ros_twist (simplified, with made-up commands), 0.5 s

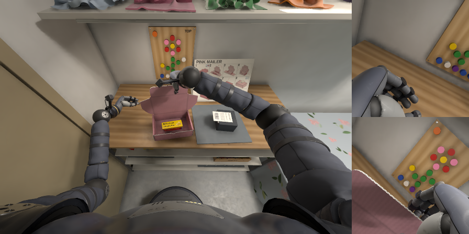R 617 8 1051, 25 7 -97, 93 26 26, 30, tips 15 24 124, 21 69 125, 4 70 126, -13 70 121, -27 72 109. L 637 243 929, 42 -78 -47, -88 -48 0, 10, tips 15 -34 124, 21 -60 125, 4 -60 125, -13 -60 122, -27 -62 109. Base. Head 0 53. Camera 124 0 1449, 61 0 -80, 0 -100 0

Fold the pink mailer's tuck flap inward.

right_twist: {linear: {x: 0.000, y: 0.000, z: 0.000}, angular: {x: 0.00, y: 0.00, z: 0.00}}
right_gripper: {position: 0.019}
right_thumb: {thumb_x: 0.000, thumb_y: 0.013, thumb_z: 0.000}
right_index: {index_x: 0.000, index_y: -0.011, index_z: 0.000}
right_middle: {middle_x: 0.000, middle_y: -0.016, middle_z: -0.001}
right_ring: {ring_x: 0.000, ring_y: -0.013, ring_z: 0.000}
right_little: {little_x: 0.000, little_y: -0.013, little_z: 0.000}
left_twist: {linear: {x: 0.000, y: 0.000, z: 0.000}, angular: {x: 0.00, y: 0.00, z: 0.00}}
left_gripper: {position: 0.011}
left_thumb: {thumb_x: 0.000, thumb_y: 0.000, thumb_z: 0.000}
left_index: {index_x: 0.000, index_y: 0.000, index_z: 0.000}
left_middle: {middle_x: 0.000, middle_y: 0.000, middle_z: 0.000}
left_ring: {ring_x: 0.000, ring_y: 0.000, ring_z: 0.000}
left_little: {little_x: 0.000, little_y: 0.000, little_z: 0.000}
cmd_vel: {linear: {x: 0.000, y: 0.000}, angular: {z: 0.000}}
head: {pan: 0.00, tilt: 0.00}
